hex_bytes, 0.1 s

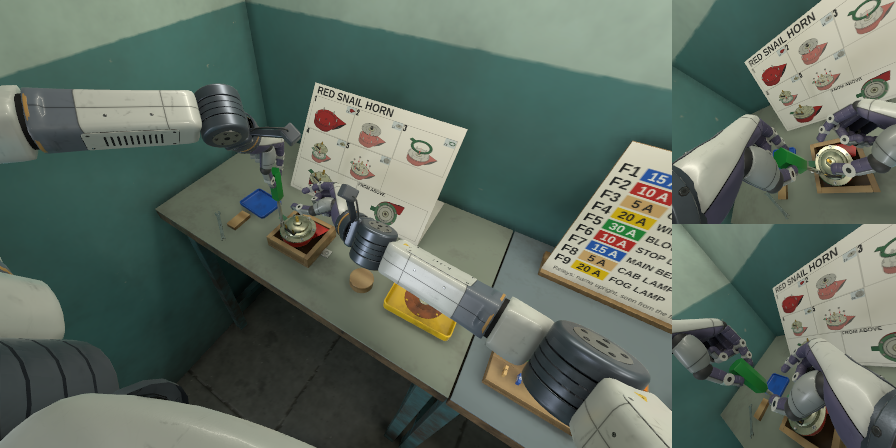R -74 481 509, -89 31 34, 36 0 93, 23, tips 15 20 124, 15 73 125, 6 44 74, -10 40 66, -21 39 59. L -132 439 534, 0 100 0, -24 0 -97, 12, tips 17 -27 124, 16 -63 125, 7 -45 63, -10 -42 56, -22 -41 51. Base. Head 24 48. Camera 646, 0 74 67, 100 0 0

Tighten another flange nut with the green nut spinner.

800800800800800800C2C8008008008008008008008008008008008008008008007FC7FD7FF8057F2806FFF800800800800800800800800800800800800800800800800800800800800
